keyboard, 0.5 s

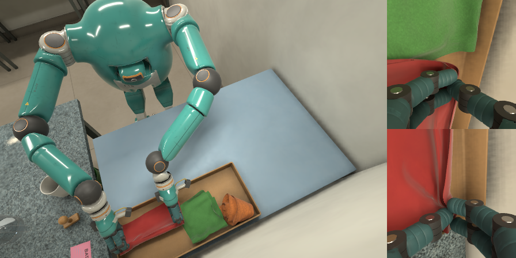R -278 756 -56, 27 73 -63, 29 -69 -67, 0, tips 0 -7 145, 12 4 146, -12 5 147. L -95 755 26, 21 72 -66, 37 -68 -63, 0, tips 0 4 145, 12 -3 146, -12 -7 146. Base. Camera 833, -5 89 45, 100 5 0

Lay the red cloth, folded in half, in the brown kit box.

R> d16 f35 s36 k3 l2 L> d16 f37 s36 k4 q1 l1
